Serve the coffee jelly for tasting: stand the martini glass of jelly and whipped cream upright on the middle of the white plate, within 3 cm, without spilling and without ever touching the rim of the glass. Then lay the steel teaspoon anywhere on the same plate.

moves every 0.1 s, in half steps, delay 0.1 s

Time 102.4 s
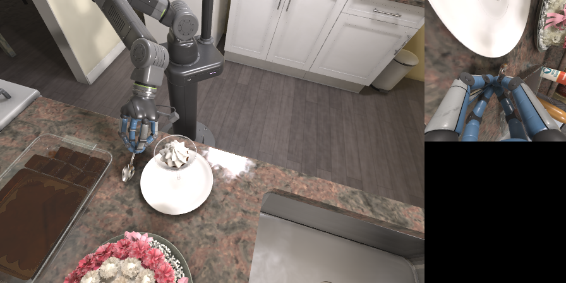C556 R454634330482574435417453469004t500486645i505497645m498505645r486501645e419574448

R535456492498464486500m502496498
R540484480498462486500
R544508469498466488500
R546524462498474491500
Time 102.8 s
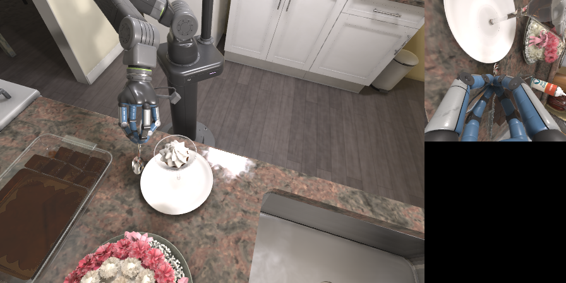C556 R460624330499575433421458454006t500485645i506498645m498506645r485501645e415578451

R547538456499482493500
R543542454499490496500
R535542458
R529534466
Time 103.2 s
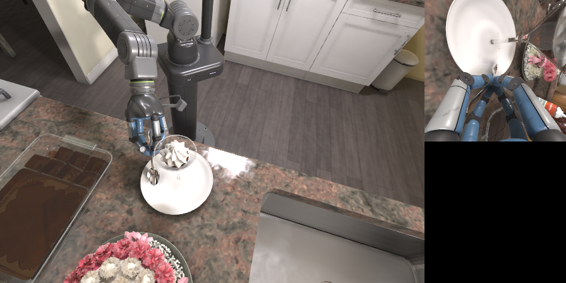C556 R468630322511574434426462445006t500485645i506498645m498506645r485501645e415585441

R516522479500498500500
hold
R503502497
hold
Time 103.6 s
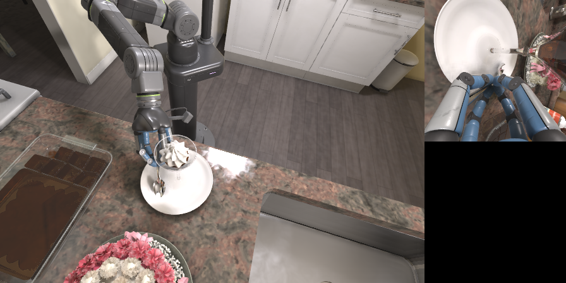C556 R471634318512574434427462444006t500485645i506498645m498506645r485501645e417586438

hold
R500506500
R500512500
R500518500
R500520500
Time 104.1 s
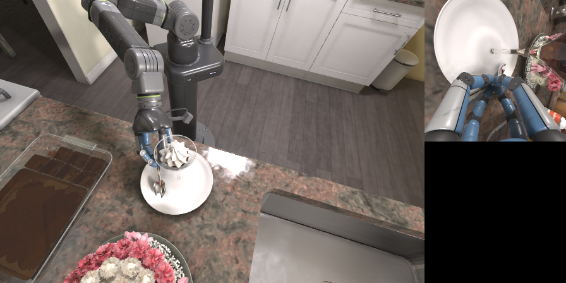C556 R472635318512574434427462444006t500485645i506498645m498506645r485501645e417587438

R500518500
R500516500
R500510500
hold
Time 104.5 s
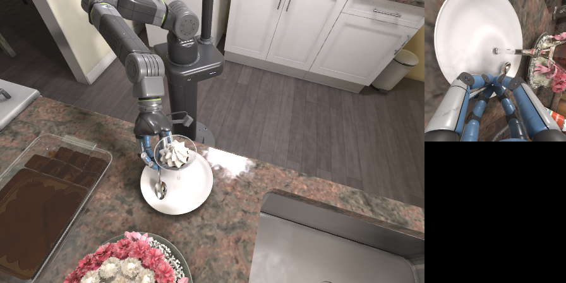C556 R472638318512574434427462444006t500485645i506498645m498506645r485501645e416588438

hold
hold
Rt500501500i497501499m501498499r502499499
Rt500500499i499500500m500499500r500499500
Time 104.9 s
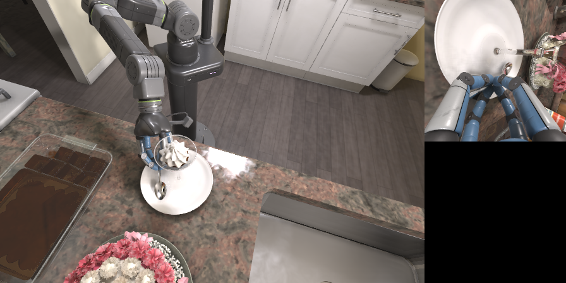C556 R472638318512574434427462444006t500485645i506498645m498506645r485501645e416588438

Rt500499500i501500500m500501500r499500500
Rt500499500i501500500m500502500r498500500
Rt500498500i502500499m500503500r497500500
Rt500497500i503500499m500503500r496500500
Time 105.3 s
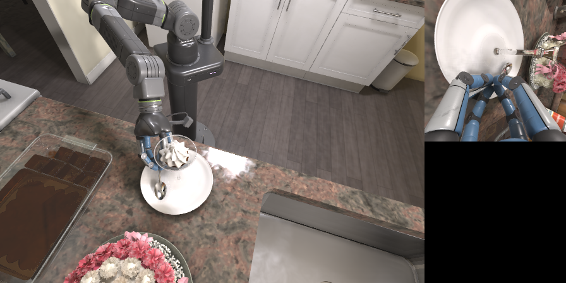C556 R472638318512574434427462444009t500483646i508497646m498508645r485501645e416588438

Rr495499501
Rt500499500r495499501
R498492504t500502500r494499501
R493474511t500503500
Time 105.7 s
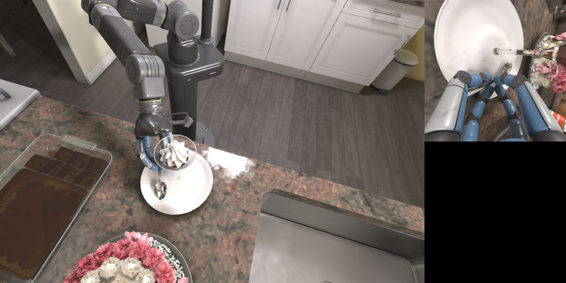C556 R472638318512574434427462444014t500481646i510497645m498511645r484501644e416587438

R486454524t500498500i509501501m501509500r489499502
R481438537t500496500i512502501m501511500r494499501
R472430554t500496501i510502501m502510501r499500501
R464424569t500497501i506502501
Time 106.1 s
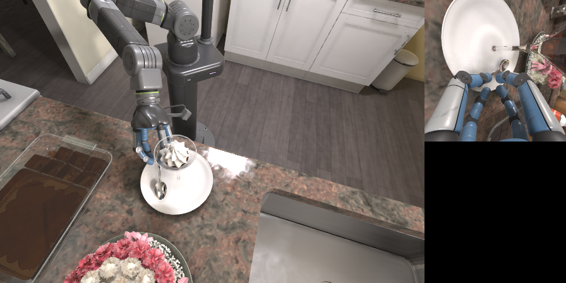C556 R470632321512574434427462444021t500480646i517498646m499517645r475500646e415585441

R458420581m501503501r502500500
R457418585e469486585
R461428579
R469442562
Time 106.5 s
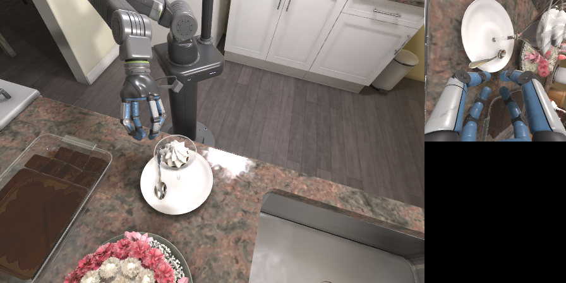C556 R464619334512574433427461444029t500477647i522500646m500522646r476500647e411581455

R479462541
hold
R496494508
hold
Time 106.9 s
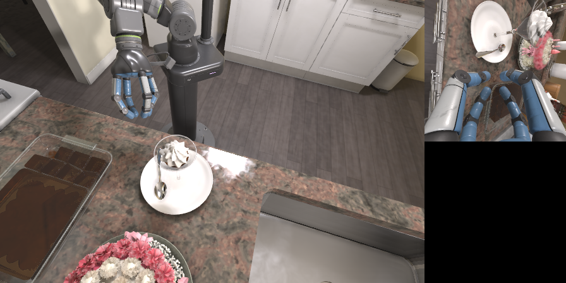C556 R459611343512574434427461444029t500477647i522500646m500522646r477500646e408580463

hold
hold
hold
hold
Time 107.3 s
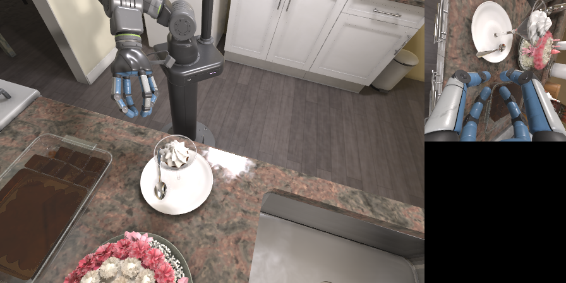C556 R459611343512574434427462444029t500477647i522500646m500522646r477500646e408580463

hold
hold
hold
hold
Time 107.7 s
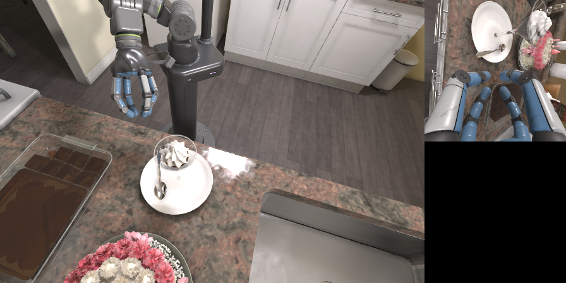C556 R459611343512574434427462444029t500477647i522500646m500522646r477500646e408580463

done
